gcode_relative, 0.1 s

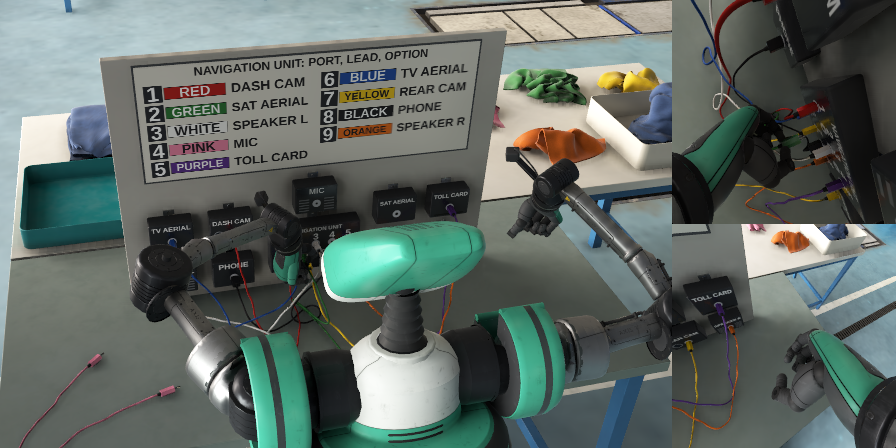R 457 -392 256, 12 40 -91, 62 -75 -25, 9, tips 18 30 106, 17 65 108, 7 43 74, -10 40 66, -22 39 59. L 612 11 125, 35 -76 -55, 1 -58 81, 2, tips 18 -35 106, 18 -57 107, 7 -46 62, -10 -44 55, -22 -42 50. Base. Camera -833 367 1272, 79 -23 -57, -25 -97 3

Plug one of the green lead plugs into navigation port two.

T1 G91 G1 X0.0 Y0.0 Z0.0 A0.0 B0.0 C0.0 S9.6
T2 G91 G1 X4.5 Y0.4 Z0.2 A-0.3 B0.8 C-0.5 S0.0
T2 M100 (middle) 0.0 -0.3 1.0
T2 M100 (little) 0.7 0.0 1.2
